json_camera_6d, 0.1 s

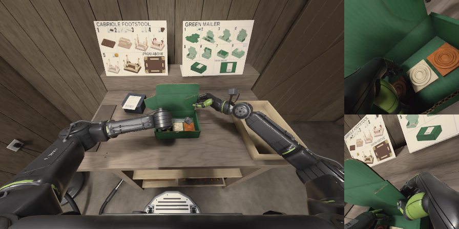R 111 -55 599, -91 26 33, 2 -76 65, 2, tips 14 45 120, 19 60 124, 4 63 125, -12 65 121, -27 61 109. L -17 67 651, 0 65 76, -4 76 -65, 83, tips 11 3 124, 21 -95 126, 3 -95 125, -12 -97 121, -28 -97 106. Base. Head 0 49. Camera 1411, 0 -66 -75
{"right": {"position": [0.111, -0.055, 0.599], "rotation": [-0.417, -0.594, -0.688, 0.016, -0.762, 0.648], "gripper": 0.002, "thumb": [0.014, 0.045, 0.120], "index": [0.019, 0.060, 0.124], "middle": [0.004, 0.063, 0.125], "ring": [-0.012, 0.065, 0.121], "little": [-0.027, 0.061, 0.109]}, "left": {"position": [-0.017, 0.067, 0.651], "rotation": [0.999, 0.026, -0.025, -0.036, 0.762, -0.647], "gripper": 0.083, "thumb": [0.011, 0.003, 0.124], "index": [0.021, -0.095, 0.126], "middle": [0.003, -0.095, 0.125], "ring": [-0.012, -0.097, 0.121], "little": [-0.028, -0.097, 0.106]}, "base": [0.000, 0.000, 0.000], "head": [-0.002, 0.851]}

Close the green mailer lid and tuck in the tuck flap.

{"right": {"position": [0.119, -0.051, 0.598], "rotation": [-0.420, -0.597, -0.684, 0.013, -0.757, 0.653], "gripper": 0.009, "thumb": [0.014, 0.041, 0.120], "index": [0.018, 0.065, 0.124], "middle": [0.003, 0.067, 0.124], "ring": [-0.012, 0.069, 0.121], "little": [-0.027, 0.067, 0.109]}, "left": {"position": [-0.017, 0.075, 0.658], "rotation": [0.999, 0.031, -0.027, -0.041, 0.757, -0.652], "gripper": 0.082, "thumb": [0.015, 0.002, 0.125], "index": [0.021, -0.096, 0.126], "middle": [0.004, -0.095, 0.125], "ring": [-0.012, -0.097, 0.121], "little": [-0.028, -0.098, 0.106]}, "base": [0.000, 0.000, 0.001], "head": [0.000, 0.848]}
